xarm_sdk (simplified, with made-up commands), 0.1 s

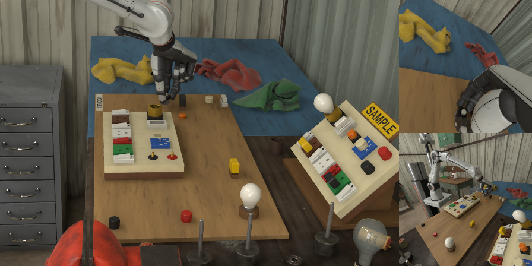R 698 133 59, 0 0 -100, 71 70 0, 19, tips 21 45 176, 34 84 178, 9 86 177, -14 58 81, -31 59 73. Base. Camera 56 -1556 755, 37 83 -41, 92 -38 6
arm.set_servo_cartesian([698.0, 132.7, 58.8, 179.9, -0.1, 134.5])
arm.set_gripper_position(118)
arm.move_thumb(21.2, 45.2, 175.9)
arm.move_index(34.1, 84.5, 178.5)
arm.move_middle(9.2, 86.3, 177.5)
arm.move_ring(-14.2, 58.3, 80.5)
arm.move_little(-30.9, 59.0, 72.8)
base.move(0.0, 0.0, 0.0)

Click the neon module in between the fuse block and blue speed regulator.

arm.set_servo_cartesian([688.8, 114.7, 83.8, 180.0, -0.1, 128.5])
arm.set_gripper_position(26)
arm.move_thumb(23.1, 59.7, 171.8)
arm.move_index(32.6, 76.5, 176.1)
arm.move_middle(8.8, 80.0, 175.1)
arm.move_ring(-14.2, 59.8, 80.1)
arm.move_little(-30.6, 59.5, 72.3)
base.move(0.1, -0.2, 0.0)
